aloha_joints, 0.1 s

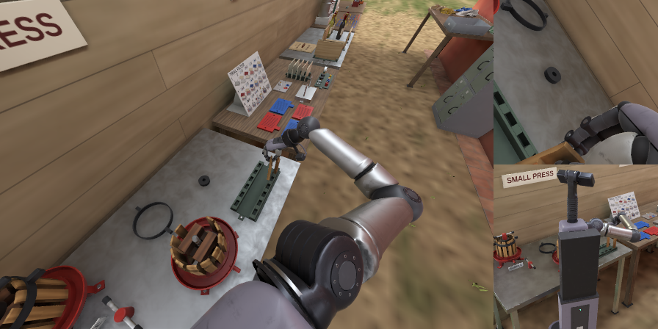R joints 129 114 55 108 -81 -66 -39, 373 -402 197, 0 0 -100, 83 55 0, 4, tips 12 31 104, 20 47 105, 6 47 105, -8 33 49. Torso joints 847. Base. Head -40 52. Camera 107 -51 713, 47 -39 -79, -64 -77 0
[2.256, 1.988, 0.960, 1.878, -1.417, -1.155, -0.688, 0.05, 0.012, 0.031, 0.104, 0.020, 0.047, 0.105, 0.006, 0.047, 0.105, -0.008, 0.033, 0.049, 0.847, 0.000, 0.000, 0.000, -0.697, 0.909]

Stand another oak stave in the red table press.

[2.284, 1.862, 0.886, 1.904, -1.249, -1.213, -0.913, 0.00, 0.014, 0.042, 0.100, 0.019, 0.041, 0.103, 0.004, 0.043, 0.102, -0.008, 0.035, 0.047, 0.847, 0.000, 0.000, 0.000, -0.696, 0.909]
